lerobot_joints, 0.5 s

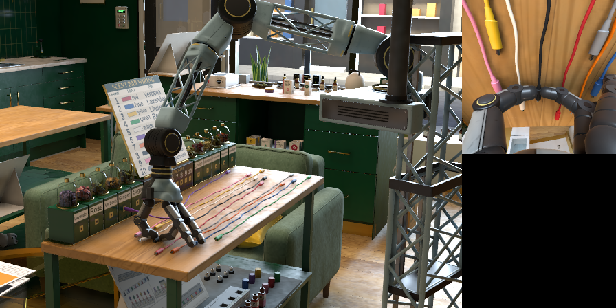R joints -35 73 32 88 -45 27 -110, 413 648 884, -12 17 -98, -95 -29 6, 5, tips 0 -16 157, 30 120 161, 0 13 160, -30 119 162. Torso joints 753. Base. Camera -1015 1937 1569, 65 -73 -22, -74 -67 2
{"j1.pos": -35.5, "j2.pos": 72.6, "j3.pos": 32.0, "j4.pos": 87.7, "j5.pos": -44.6, "j6.pos": 27.1, "j7.pos": -110.4, "grip.pos": 3, "thumb_x.pos": 0.0, "thumb_y.pos": -15.5, "thumb_z.pos": 156.6, "index_x.pos": 30.3, "index_y.pos": 120.2, "index_z.pos": 160.9, "middle_x.pos": 0.0, "middle_y.pos": 13.0, "middle_z.pos": 159.9, "ring_x.pos": -30.3, "ring_y.pos": 119.4, "ring_z.pos": 161.5, "t1.pos": 752.8, "forward.pos": 0.0, "left.pos": 0.0, "turn_left.pos": 0.0}

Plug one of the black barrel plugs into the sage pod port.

{"j1.pos": -34.7, "j2.pos": 70.7, "j3.pos": 33.0, "j4.pos": 89.1, "j5.pos": -43.9, "j6.pos": 28.2, "j7.pos": -110.5, "grip.pos": 0, "thumb_x.pos": 0.0, "thumb_y.pos": -10.1, "thumb_z.pos": 154.7, "index_x.pos": 30.3, "index_y.pos": 113.0, "index_z.pos": 166.5, "middle_x.pos": 0.0, "middle_y.pos": 2.6, "middle_z.pos": 155.2, "ring_x.pos": -30.3, "ring_y.pos": 109.8, "ring_z.pos": 168.2, "t1.pos": 752.8, "forward.pos": 0.1, "left.pos": 0.0, "turn_left.pos": 0.0}
